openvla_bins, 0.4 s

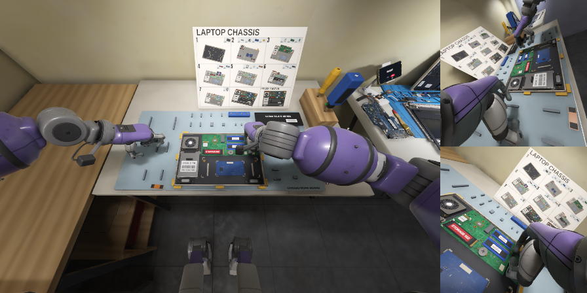R 101 -6 536, 0 50 87, -9 -86 49, 4, tips 18 33 106, 18 62 108, 7 43 73, -10 40 66. L -235 16 502, 2 53 85, -80 52 -30, 27, tips 15 -18 106, 17 -77 108, 7 -43 74, -10 -40 66. Base. Head 0 60. Camera 510, 0 -50 -87

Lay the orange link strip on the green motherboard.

173 113 125 127 107 90 15 128 128 128 128 128 128 128 129 129 128 128 128 137 171 114 118 179 210 73 128 128 128 128 128 128 128 128 128 128 128 128 128 128 128 128 128
